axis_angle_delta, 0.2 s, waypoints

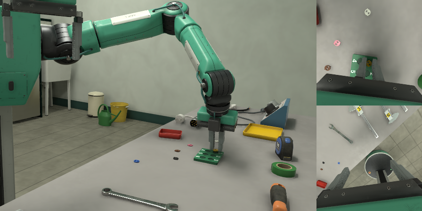R 526 107 297, 0 0 -100, 0 -100 0, 110. L 483 615 28, -15 22 -96, 81 58 1, 15. Camera 1143 0 326, -84 50 -20, 50 86 6

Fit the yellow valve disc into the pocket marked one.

right position: 0.0 0.0 0.0; rotation: 0.71 -0.70 -0.09 0.1
left position: 0.0 0.0 -0.5; rotation: 0.84 -0.20 -0.50 0.2; gripper: 1.3
